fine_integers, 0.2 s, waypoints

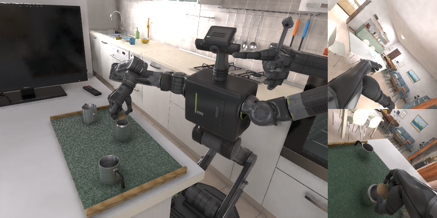R 431 -208 118, 0 0 -100, 99 10 0, 24, tips 17 20 106, 17 74 108, 6 44 64, -10 43 57, -22 41 52. L 374 250 444, 90 -42 4, -43 -90 4, 96, tips 15 12 123, 21 -106 124, 4 -106 125, -13 -107 122, -28 -104 102. Base. Camera 895 447 561, -66 -60 -45, -69 72 6
43108,-20780,11777,21050,23274,-21,2370,1689,2020,10620,1690,7352,10751,607,4429,6428,-968,4256,5719,-2180,4109,5199,37399,25012,44391,19315,-3904,19877,9600,1501,1197,12309,2112,-10564,12424,395,-10618,12530,-1257,-10691,12154,-2815,-10438,10222,0,0,0

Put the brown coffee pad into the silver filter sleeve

42970,-20793,10186,20722,23724,47,861,1687,2292,10539,1700,7045,10662,608,4437,6430,-977,4207,5730,-2119,4026,5263,37406,24995,44401,19315,-3882,19879,9600,1501,1195,12310,2112,-10563,12425,395,-10616,12531,-1257,-10692,12153,-2815,-10437,10222,0,-11,-1
